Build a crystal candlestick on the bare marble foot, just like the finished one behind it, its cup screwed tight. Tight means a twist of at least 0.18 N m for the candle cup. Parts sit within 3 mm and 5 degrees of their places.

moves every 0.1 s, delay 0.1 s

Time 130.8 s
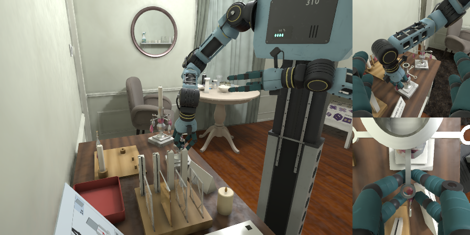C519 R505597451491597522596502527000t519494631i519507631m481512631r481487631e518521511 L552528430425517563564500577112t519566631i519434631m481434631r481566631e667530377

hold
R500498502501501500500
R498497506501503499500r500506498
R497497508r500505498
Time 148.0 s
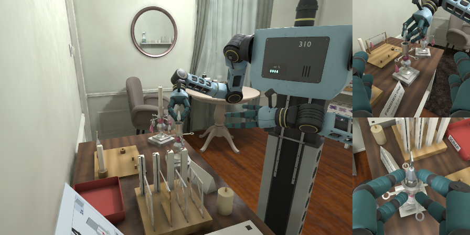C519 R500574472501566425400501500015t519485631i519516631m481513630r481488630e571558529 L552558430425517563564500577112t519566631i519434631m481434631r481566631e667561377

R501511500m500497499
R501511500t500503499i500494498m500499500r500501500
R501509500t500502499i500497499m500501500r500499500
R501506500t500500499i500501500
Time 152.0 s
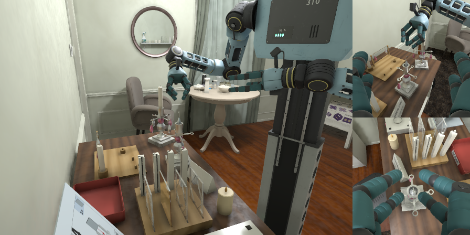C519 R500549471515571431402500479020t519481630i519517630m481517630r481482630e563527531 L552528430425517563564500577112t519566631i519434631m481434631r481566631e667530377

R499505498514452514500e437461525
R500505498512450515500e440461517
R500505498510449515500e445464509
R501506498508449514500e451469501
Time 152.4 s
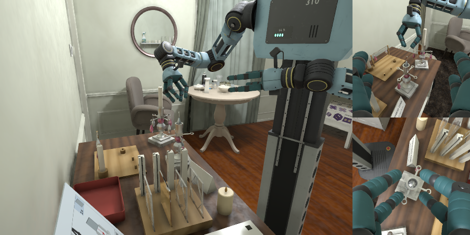C519 R500552471533584457427494432024t519480631i519520631m481519631r481480631e543516539 L552528431425518563564500577112t519566631i519434631m481434631r481566631e667530377

R501506498506449514500
R501506498505449514500
R501506498503449514500
R502506498502448513500
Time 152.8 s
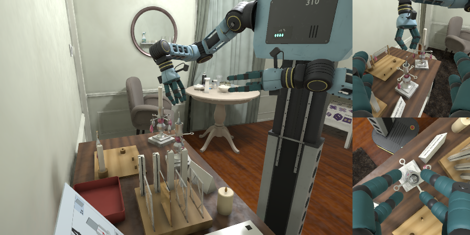C519 R499555471535593488485493401024t519480631i519520631m481520631r481480631e525505538 L552528430425518563564500577112t519566631i519434631m481434631r481566631e667530377

R502506498500448511500
R502506499499447510500
R502506499498447508500
R502506499498447507500
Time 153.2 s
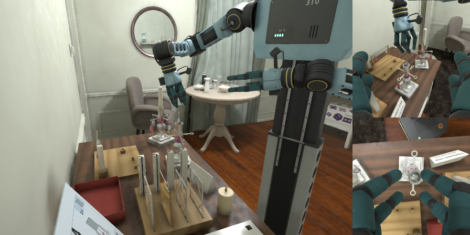C519 R499557471526596505537495407024t519480631i519520631m481520631r481480631e519499536 L552528430425518563564500577112t519566631i519434631m481434631r481566631e667530377

R502506499498447506500
R502507499498447505500
R502507499498447504500
R502507499499448503500
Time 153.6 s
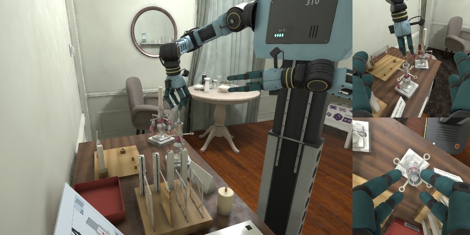C519 R499559471513598514583497445024t519480631i519520631m481520631r481480631e515494535 L552528430425517563564500577112t519566631i519434631m481434631r481566631e667530377

R502506499499454501500
R502504499500461501500
R501503499500470500500
R502502500500479500500
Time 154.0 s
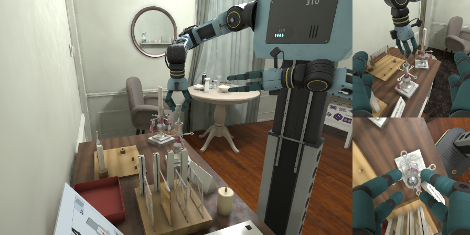C519 R499562470501598518600499500024t519480631i519520631m481520631r481480631e513491534 L552528430425517563564500577112t519566631i519434631m481434631r481566631e667530377

R501501500500488500500
hold
hold
hold
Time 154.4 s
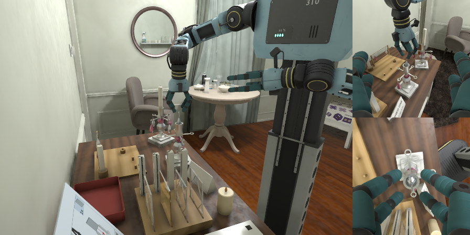C519 R499562470499598518599499514024t519480631i519520631m481520631r481480631e512491534 L552528430425517563564500577112t519566631i519434631m481434631r481566631e667530377

R502499500500500500500
hold
hold
hold
R502499501
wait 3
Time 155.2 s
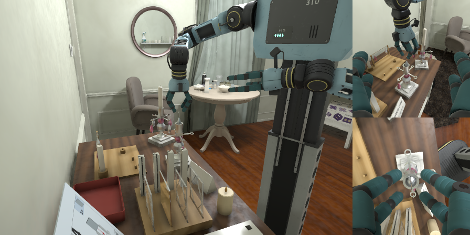C519 R499562470499598518599499515024t519480631i519520631m481520631r481480631e512490534 L552528430425517563564500577112t519566631i519434631m481434631r481566631e667530377

R502510501501502501500
R502519502502504501500
R502526503
R501526504
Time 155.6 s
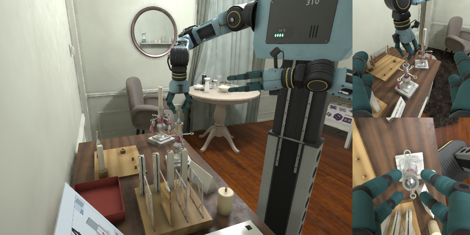C519 R499565471499598518599499513024t519480631i519520631m481520631r481480631e513493534 L552528430425518563564500577112t519566631i519434631m481434631r481566631e667530377

R501523503
R501517503
R502510501
R502504501
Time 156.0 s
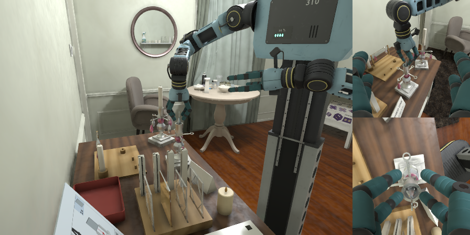C519 R499573472499598520599499511024t519480631i519520631m481520631r481480631e515498533 L552528430425518563564500577112t519566631i519434631m481434631r481566631e667530377

hold
hold
hold
Rt500505500i500495500m500496500r500505500
hold
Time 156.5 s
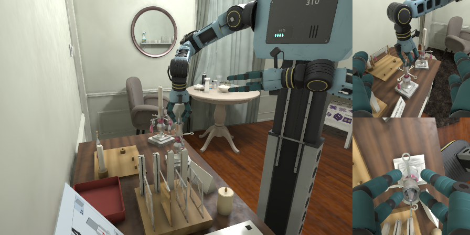C519 R499574472499598519599499511024t519480631i519520631m481520631r481480631e515498533 L552528430425517563564500577112t519566631i519434631m481434631r481566631e667530377

Rt500505500i500495500m500496500r500505500
Rt500505500i500495500m500495500r500505500
Rt500505500i500495500r500505500
Rt500505500i500495500m500496500r500505500
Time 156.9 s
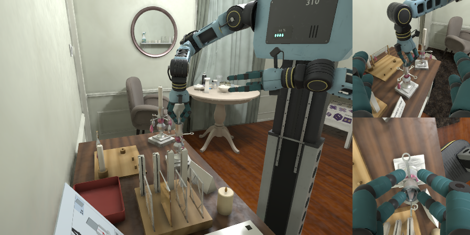C519 R499574472499598519599499511013t519486631i519515631m481516631r481485631e515498533 L552528430425517563564500577112t519566631i519434631m481434631r481566631e667530377

Rt500505500i500495500m500495500r500506500
Rt500505500i500495500m500501500r500500499
Rt500505500i500495500m500501500r500500499
Rt500504500i500495500
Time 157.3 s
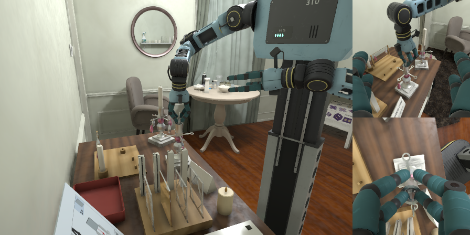C519 R499574472499598519599499511002t519492631i519509631m481514632r481488632e515498533 L552528430425517563564500577112t519566631i519434631m481434631r481566631e667530377

R501500500t500502499i500497499m500494499r500506499
Rt500503498i500494497m500491497r500509497
Rt500502498i500496497m500493498r500507498
hold
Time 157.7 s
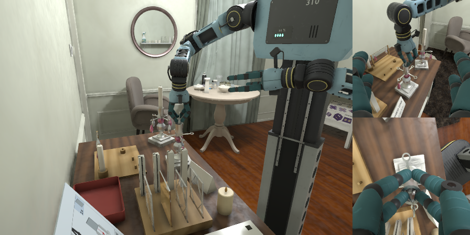C519 R499574472499598519599499511000t519494631i519507631m481513631r481489631e515498533 L552528430425517563564500577112t519566631i519434631m481434631r481566631e667530377

hold
hold
R502489500
R501479500e497488504
R499470498500502501500
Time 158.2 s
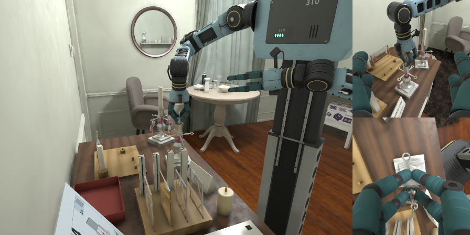C519 R499571472499598519599499511000t519494631i519507630m481513631r481489631e514496533 L552528430425517563564500577112t519566631i519434631m481434631r481566631e667530377

R495469493500505500500
R484475481500513500500
R473484469501522500500
R465496462501534500500
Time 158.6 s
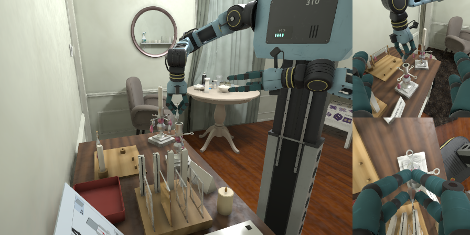C519 R495563467501598519600499499000t519494631i519507630m481513631r481489631e513500530 L552528431425517563564500577112t519566631i519434631m481434631r481566631e667530377

R462507463502543500500e491539450
R465520473502549500500e493529457
R469529484502552500500
R475537496502554500500
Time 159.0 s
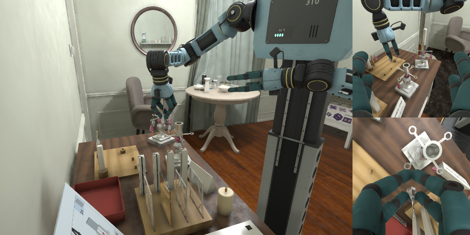C519 R484566457510598519590499457000t519494631i519507630m481513631r481489631e512510518 L552528430425518563564500577112t519566631i519434631m481434631r481566631e667530377

R479542504501554500500
R483546509501551500500
R486548512501546500500
R490548511501535501500
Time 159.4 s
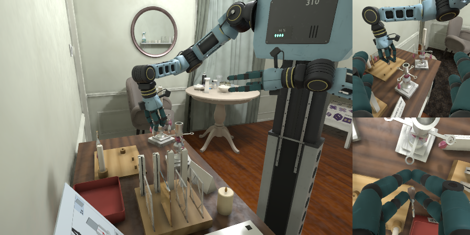C519 R477580458521597512551499414000t519494631i519507630m481513631r481489631e513516511 L552528431425518563564500577112t519566631i519434631m481434631r481566631e667531377

R495547508501524501500
R502541506500513501500
R509534505
R517521506
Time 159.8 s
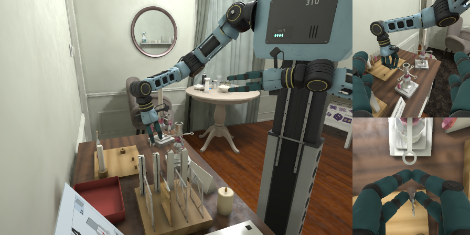C519 R476594460524597506526500404000t519494631i519507630m481513631r481489631e516520507 L552528430425518563564500577112t519566631i519434631m481434631r481566631e667531377

R524510506500501501500
R526500507
R526494506i500497499
R518494505
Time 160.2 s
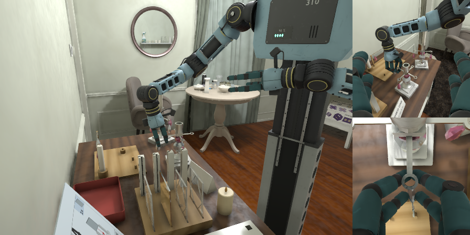C519 R482598462523597506525500403000t519494631i519507630m481513631r481489631e519522511 L552528430425517563564500576112t519566631i519434631m481434631r481566631e667531377

hold
R504498501
hold
hold
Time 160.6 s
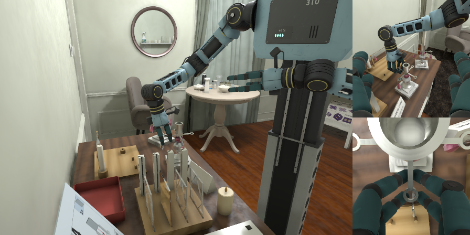C519 R486597463524597506525500403000t519494630i519507630m481513631r481489631e521521515 L552528430425517563564500577112t519566631i519434631m481434631r481566631e667531377

hold
hold
R503499502498501500500
R505498503497502500500
R507498504497502500500
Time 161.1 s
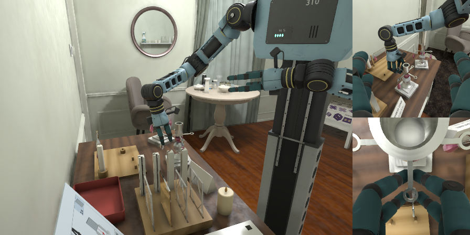C519 R486597463524597505525499403000t519494630i519507630m481513631r481489631e521521515 L552528430425517563564500577112t519566631i519434631m481434631r481566631e667531377

R508499504
R507500502
R504502501
R502504500
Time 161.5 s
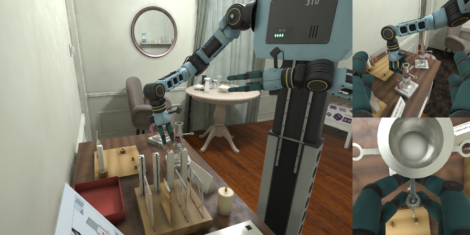C519 R488597464524597502523497403000t519494630i519507630m481513631r481489631e522521518 L552528431425517563564500577112t519566631i519434631m481434631r481566631e667531377

R502506500
R501505500
hold
hold
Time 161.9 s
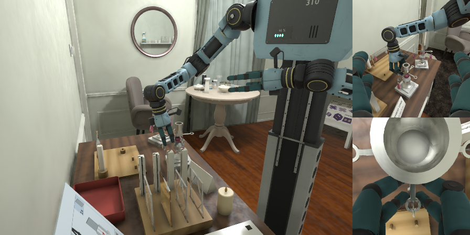C519 R488598464524597503523497403000t519494630i519507630m481513631r481489631e523521518 L552528430425517563564500577112t519566631i519434631m481434631r481566631e667531377

hold
R502500500
R502501500
hold
R502502500
R502502500t500497500i500501500m500498499r500502499
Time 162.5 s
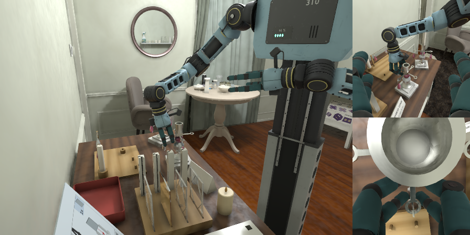C519 R488599464524597503523497403000t519494630i519507630m481513631r481489631e523522517 L552528430425517563564500577112t519566631i519434631m481434631r481566631e667531377

R502502500t500489501i500510501m500504500r500494500
Rt500484501i500515501m500509500r500489500
Rm500510500r500488500
Rt500492500i500509500m500507500r500492500
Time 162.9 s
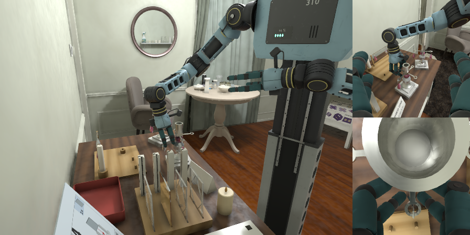C519 R488600464524597503523497403022t519480632i519519631m481520631r481480631e523522517 L552528430425517563564500577112t519566631i519434631m481434631r481566631e667531377

R501500500
hold
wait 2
R498486500
R495471499
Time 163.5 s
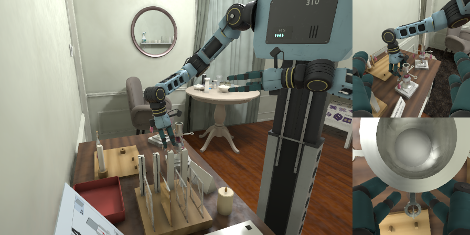C519 R488600464524597503523497403029t519477631i519523631m481523631r481477631e523522517 L552528430425517563564500577112t519566631i519434631m481434631r481566631e667531377

R490456498500501500500
R487449496500504500500t500501500i500499500m500499500r500501500
R481453494500516500500t500504498i500494498m500493498r500506498
R475461492500529500500t500503500i500497500m500496500r500504500
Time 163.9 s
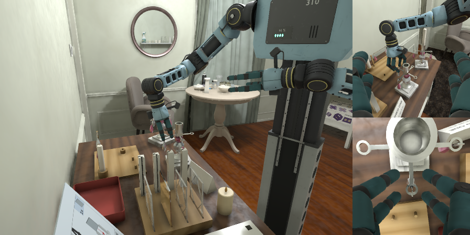C519 R485589463524597502522497403029t519477631i519523631m481523631r481477631e520519519 L552528430425517563564500577112t519566631i519434631m481434631r481566631e667531377

R470474491501542500500t500503499i500495499m500495499r500505499
R468484490501550500500t500499500i500501500m500501500r500499500
R468491490501554500500t500500501i500500501m500501500r500500501
R469494489501555501500t500500501i500501501r500499501
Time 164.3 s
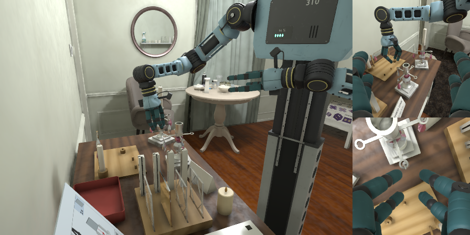C519 R476579460523597494483497401022t519481630i519518630m481518631r481481631e518518517 L552528430425517563564500577112t519566631i519434631m481434631r481566631e667531377

R469495490501556501500
R469495489501556501500
R468495489501556501500
R468495489501556501500
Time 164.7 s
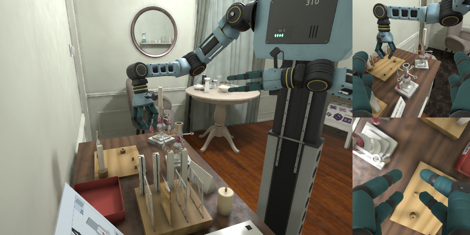C519 R465577456515597483428499430023t519480631i519520631m481520631r481480631e518520512 L552528430425518563564500577112t519566631i519434631m481434631r481566631e667531377

R468495488501556501500
R469495488501556501500
R468494490499556501500
R467494493497556502500
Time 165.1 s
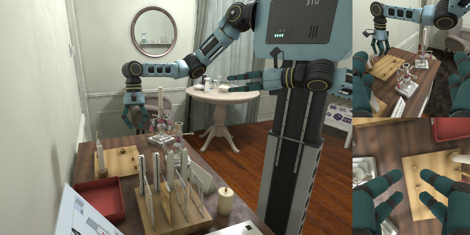C519 R454576452503598479401500486023t519481631i519520631m481520631r481480631e517522505 L552528430425518563564500577112t519566631i519434631m481434631r481566631e667531377

R466494498492555505500
R465495504488553509500
R465495513482550515500
R466495519478545520500
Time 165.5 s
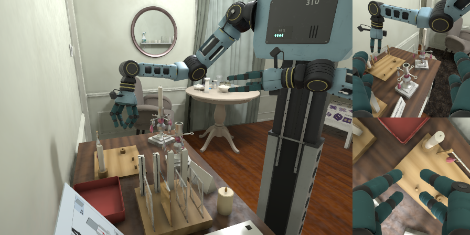C519 R441574450482595475415498553023t519481631i519519631m481520631r481480632e520526500 L552528430425518563564500577112t519566631i519434631m481434631r481566631e667531377

R470496524477537523500
R474496526479529524500
R481497523484520522500
R487498519489513518500
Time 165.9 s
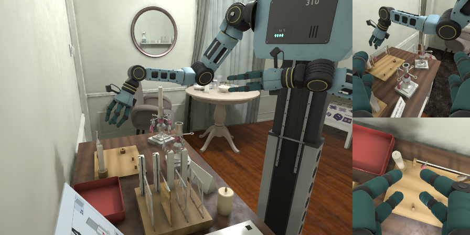C519 R431573456454582467441500581023t519481631i519519631m481520631r481480632e528531503 L552528431425518563564500576112t519566631i519434631m481434631r481566631e667531377

R494498512494507512500
R498499506
hold
hold
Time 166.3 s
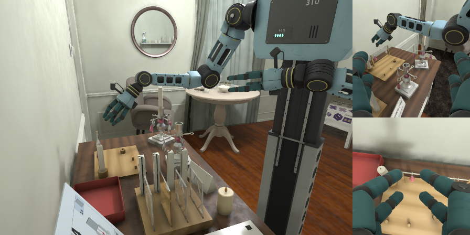C519 R427572461438570465451500587023t519481631i519519631m481520631r481480632e534534504 L552528430425517563564500577112t519566631i519434631m481434631r481566631e667531377

hold
R502501500 L502501500
R502506500e501507497 L502506500e500506500
R501514500e500515497 L502514500e500514500
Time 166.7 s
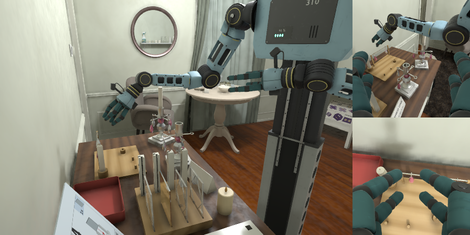C519 R427573461437570465451500587023t519481631i519519631m481520631r481480632e534534504 L552528430425517563564500577112t519566631i519434631m481434631r481566631e667531377

R501522500e500523497 L501523500e500522500
R501530500e500527498 L501531500e500526500
R501531500e500528498 L501532500e501527500
R501530500e500528499 L502531500e501527500
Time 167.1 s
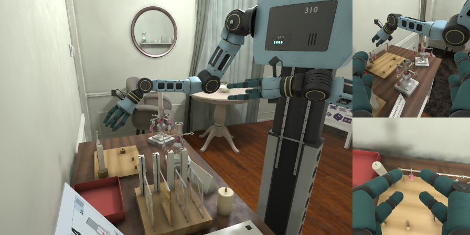C519 R427580461437570465451500587023t519481631i519519631m481520631r481480632e535539503 L552536430425517563564500576112t519566631i519434631m481434631r481566631e667536377

R501526500e500527500 L502528500e500527500
R501525500e500527500 L502527500e500527500
R501526500e500527500 L501527500e499527500
R501525500e500527500 L501526500e499527500
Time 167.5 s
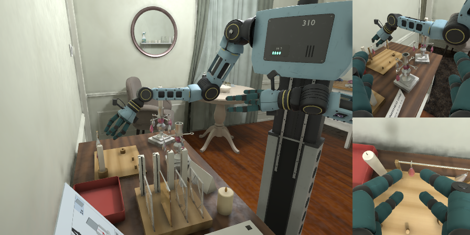C519 R427590461437570465451500587023t519481631i519519631m481520631r481480632e535548503 L552545430425517563564500577112t519566631i519434631m481434631r481566631e667545377

R501526500e500527500 L501526500e499527499
R501525500e500527500 L501526500e500527499
R502524500e500527500 L502525500e500527500
R502519500e500527501 L502520500e499527500
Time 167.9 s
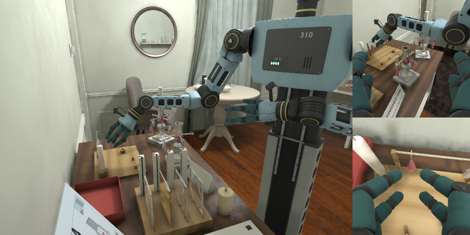C519 R427600461437570465451500587023t519481631i519519631m481520631r481480632e535559503 L552555430425517563564500577112t519566631i519434631m481434631r481566631e667556377

Le499519500
R501505501
L501500501
hold
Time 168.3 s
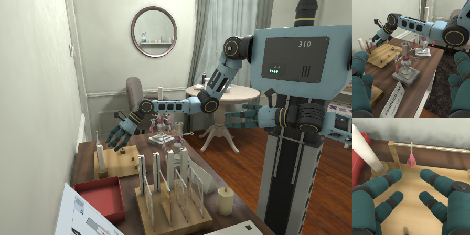C519 R427602461437570465451500587023t519481631i519519631m481520631r481480632e535564504 L552558430425518563564500577112t519566631i519434631m481434631r481566631e667561377

hold
R501499500
hold
R498502499m500499501r500501500
R493508497500498500500
R487514495500497500500
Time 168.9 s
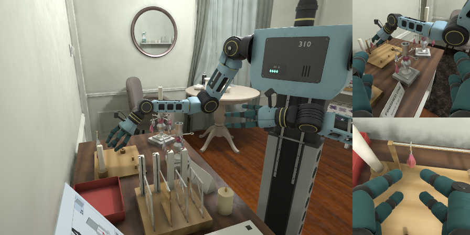C519 R427603461437570465451500587023t519481631i519519631m481520631r481480631e534564503 L552558430425517563564500577112t519566631i519434631m481434631r481566631e667561377

R483518493500497500500
R483519492
R484518491
R487515492
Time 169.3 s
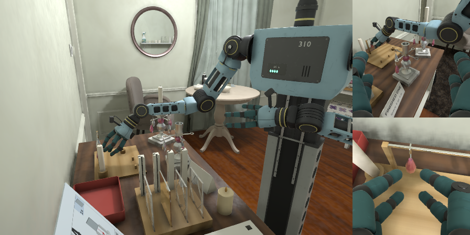C519 R422608459439570463449500586023t519481631i519519631m481519632r481481631e529562500 L552558430425518563564500577112t519566631i519434631m481434631r481566631e667561377

R490511493
R494507495
R497504498
hold
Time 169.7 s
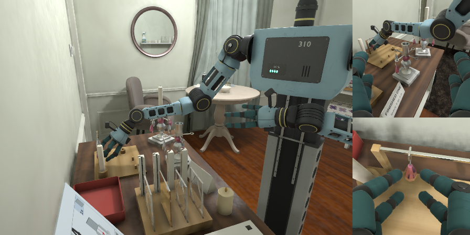C519 R417613456439570463449500586023t519481631i519519631m481519632r481481631e524559496 L552558430425517563564500577112t519566631i519434631m481434631r481566631e667561377

hold
hold
Rt500505500i500495500m500496500r500504500
Rt500506498i500491497m500490497r500509497
Rt500504500i500496500m500496500r500504500
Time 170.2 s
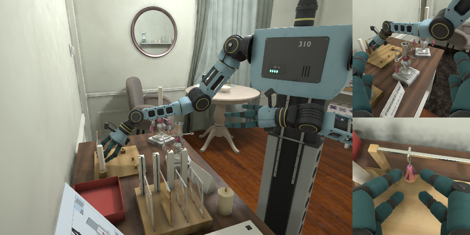C519 R417613456438570463449500586022t519481631i519519631m481518632r481482631e524559496 L552558430425517563564500577112t519566631i519434631m481434631r481566631e667561377

Rt500506498i500490497m500490497r500510497
Rt500509497i500486495m500488495r500512495
Ri500487495m500489496r500510496
Rt500507498i500490496m500495498r500504498
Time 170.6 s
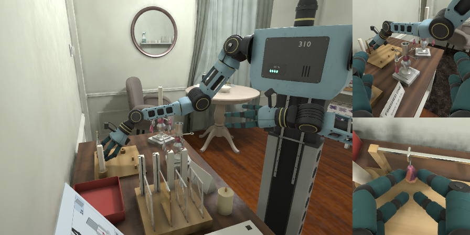C519 R417613456438570463449500586014t519485631i519515631m481508629r481491629e524559496 L552558430425517563564500577112t519566631i519434631m481434631r481566631e667561377

Rt500505498i500493497m500500501r500500501
Rt500504499i500494498m500502501r500498501
Rt500503500i500495499m500503501r500497502
Rt500502500i500496499m500503501r500497501
Ri500497499m500503501r500497501
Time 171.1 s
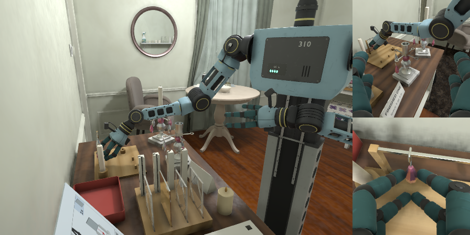C519 R417613456438570463449500586014t519485631i519515631m481508629r481492629e524559496 L552558430425517563564500577112t519566631i519434631m481434631r481566631e667561377

Rt500502499m500503501r500497501
R501497500i500497499
R501494500t500501499i500497499
R501491500m500502500r500498500
R501490500500500499500t500501500
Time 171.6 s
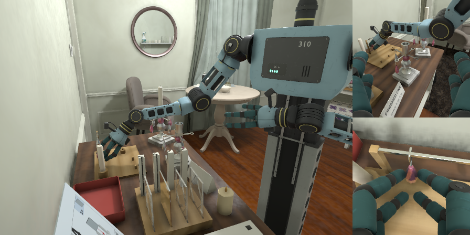C519 R417613456439570463449500586015t519485631i519516631m481511630r481488630e524559496 L552558430425517563564500577112t519566631i519434631m481434631r481566631e667561377

R501491500501500496500t500502500m500501500r500499500
R501492499503499491500t500504499i500494498m500497499r500503499
R500494499505499488500m500496499r500504499
R500497500505500486500m500497499r500503499
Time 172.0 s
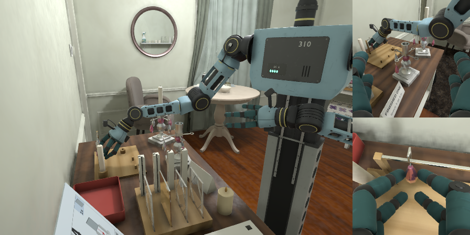C519 R417610456441572464448501586015t519485631i519516631m481512630r481487630e523559496 L552558431425517563564500577112t519566631i519434631m481434631r481566631e667561377

R500501500505500488500t500502499i500496499m500499500r500501500
R500505500503500491500m500501501r500499501
R501508500i500497499m500502501r500498501
R502510501
